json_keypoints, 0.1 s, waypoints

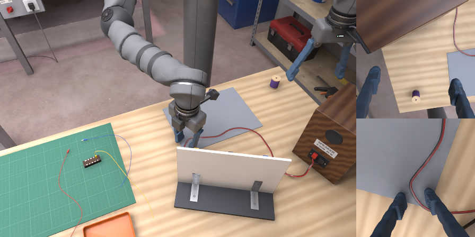R 633 -98 19, -5 -2 -100, 70 71 -5, 33. L 541 269 193, 0 0 -100, 0 -100 0, 124. Camera 1111 -128 710, -64 1 -77, 4 100 -2
{"right": {"points": [639.1, -95.8, 139.3, 614.4, -116.8, 20.7, 652.0, -78.9, 18.2]}, "left": {"points": [540.5, 269.3, 313.0, 540.6, 197.4, 193.0, 540.5, 341.4, 193.0]}}

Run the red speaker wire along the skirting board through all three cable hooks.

{"right": {"points": [638.9, -96.2, 137.9, 614.3, -117.3, 19.3, 652.1, -79.2, 16.8]}, "left": {"points": [540.4, 269.4, 313.0, 540.6, 197.3, 193.0, 540.4, 341.3, 193.0]}}
